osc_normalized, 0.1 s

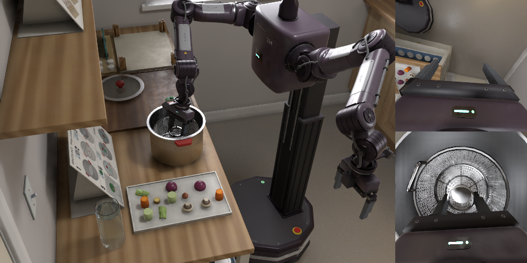R 502 -14 93, 24 11 -96, 43 -90 0, 58. L 226 695 319, 0 0 -100, 0 100 0, 110. Base. Camera 944 1296 1263, -29 -71 -64, -93 37 1

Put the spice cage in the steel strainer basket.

[-0.001, 0.000, 0.015, 0.000, 0.000, 0.000, 0.11, 0.003, 0.000, -0.001, 0.000, 0.000, 0.000, -1.00, 0.000, 0.000, 0.000]
